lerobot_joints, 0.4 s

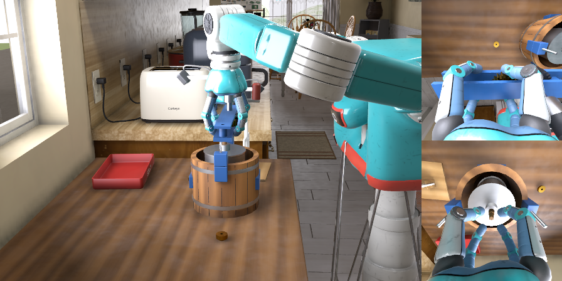R joints 98 32 -73 90 100 -91 41, 438 -32 205, 0 0 -100, 79 61 0, 35, tips 0 -25 122, 22 0 122, 0 23 122, -23 0 122. L joints 94 60 -66 104 -73 98 14, 436 197 271, 0 -3 -100, 61 -79 2, 46, tips 0 30 122, 30 0 122, 0 -30 122, -29 0 122. Torso joints 436. Base. Camera 455 1204 534, 1 -96 -28, -100 -1 -3
{"right_j1.pos": 97.7, "right_j2.pos": 31.5, "right_j3.pos": -73.5, "right_j4.pos": 90.4, "right_j5.pos": 99.7, "right_j6.pos": -91.2, "right_j7.pos": 41.3, "right_grip.pos": 28, "right_thumb_x.pos": 0.0, "right_thumb_y.pos": -25.2, "right_thumb_z.pos": 122.5, "right_index_x.pos": 22.4, "right_index_y.pos": 0.0, "right_index_z.pos": 121.8, "right_middle_x.pos": 0.0, "right_middle_y.pos": 23.5, "right_middle_z.pos": 122.1, "right_ring_x.pos": -22.6, "right_ring_y.pos": 0.0, "right_ring_z.pos": 121.6, "left_j1.pos": 94.1, "left_j2.pos": 59.8, "left_j3.pos": -65.7, "left_j4.pos": 104.0, "left_j5.pos": -73.3, "left_j6.pos": 97.6, "left_j7.pos": 14.0, "left_grip.pos": 37, "left_thumb_x.pos": 0.0, "left_thumb_y.pos": 30.2, "left_thumb_z.pos": 121.8, "left_index_x.pos": 30.0, "left_index_y.pos": 0.0, "left_index_z.pos": 121.7, "left_middle_x.pos": 0.0, "left_middle_y.pos": -29.5, "left_middle_z.pos": 121.9, "left_ring_x.pos": -29.3, "left_ring_y.pos": 0.0, "left_ring_z.pos": 121.7, "t1.pos": 436.2, "forward.pos": 0.0, "left.pos": 0.0, "turn_left.pos": 0.0}

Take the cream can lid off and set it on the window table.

{"right_j1.pos": 95.6, "right_j2.pos": 31.0, "right_j3.pos": -76.4, "right_j4.pos": 91.7, "right_j5.pos": 97.4, "right_j6.pos": -87.6, "right_j7.pos": 42.0, "right_grip.pos": 24, "right_thumb_x.pos": 0.0, "right_thumb_y.pos": -23.2, "right_thumb_z.pos": 122.2, "right_index_x.pos": 22.2, "right_index_y.pos": 0.0, "right_index_z.pos": 122.1, "right_middle_x.pos": 0.0, "right_middle_y.pos": 22.2, "right_middle_z.pos": 122.1, "right_ring_x.pos": -22.5, "right_ring_y.pos": 0.0, "right_ring_z.pos": 121.9, "left_j1.pos": 94.2, "left_j2.pos": 60.0, "left_j3.pos": -65.4, "left_j4.pos": 103.9, "left_j5.pos": -72.9, "left_j6.pos": 97.7, "left_j7.pos": 13.9, "left_grip.pos": 25, "left_thumb_x.pos": 0.0, "left_thumb_y.pos": -1.9, "left_thumb_z.pos": 103.4, "left_index_x.pos": -13.3, "left_index_y.pos": 0.0, "left_index_z.pos": 92.1, "left_middle_x.pos": 0.0, "left_middle_y.pos": 13.9, "left_middle_z.pos": 91.4, "left_ring_x.pos": 13.1, "left_ring_y.pos": 0.0, "left_ring_z.pos": 92.0, "t1.pos": 435.3, "forward.pos": 0.0, "left.pos": 0.0, "turn_left.pos": 0.0}
